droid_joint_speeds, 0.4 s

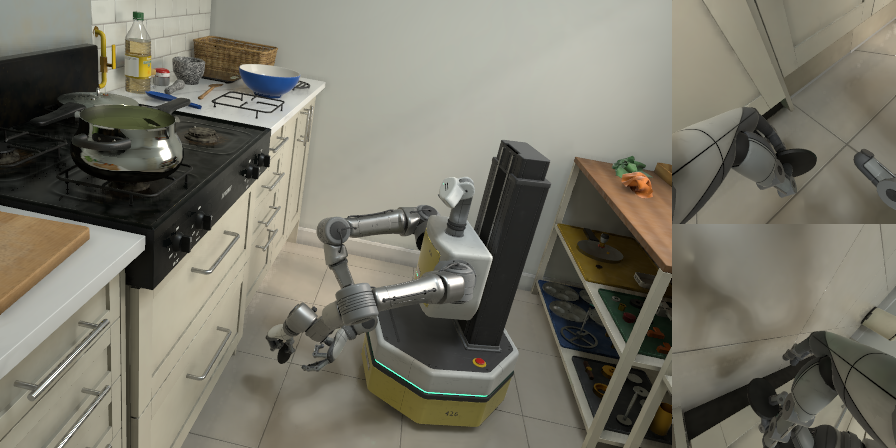R joints 96 2 -135 113 10 -81 42, 508 97 180, 94 -22 -26, 4 83 -56, 104, tips 9 -10 133, 25 111 135, 7 112 136, -11 44 71. L joints 85 49 -121 108 33 -22 94, 595 90 167, -23 -12 -97, -87 48 15, 0, tips 17 -36 122, 21 -54 123, 7 -48 68, -11 -47 60. Torso joints 75. Base. Camera 708 1719 1408, -13 -91 -40, -99 7 15

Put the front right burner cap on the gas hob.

[0.00, 0.00, 0.00, 0.00, 0.00, 0.00, 0.00, 0.00, 0.000, 0.000, 0.000, 0.000, 0.000, 0.000, 0.000, 0.000, 0.000, 0.000, 0.000, 0.000, 0.09, -0.12, 0.01, 0.04, 0.36, -0.36, 0.29, 1.00, 0.000, 0.000, 0.000, 0.000, 0.000, 0.000, 0.000, 0.000, 0.000, 0.000, 0.000, 0.000, 0.000, 0.000, 0.000, 0.000]
